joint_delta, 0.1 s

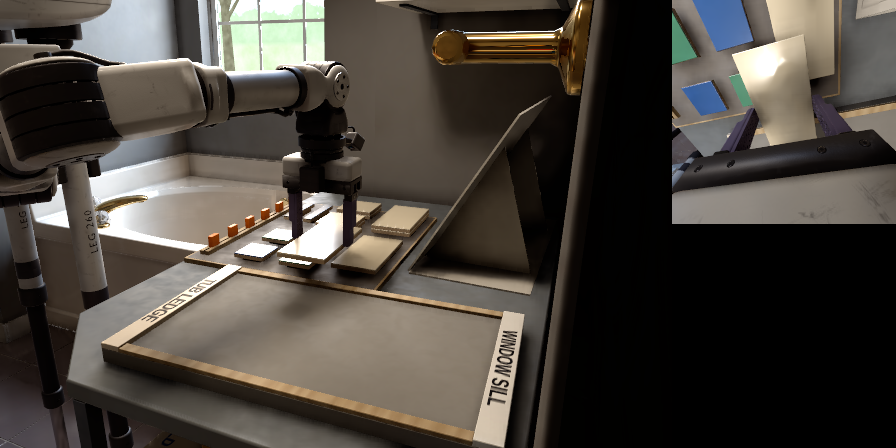R joints 20 107 -84 110 -71 89 -12, 600 276 78, -1 1 -100, 98 21 -1, 76. Torso joints 533. Base. Camera 1070 -339 339, -56 77 -30, 81 58 0

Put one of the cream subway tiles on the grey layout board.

R592495526573516507482490 B500500500
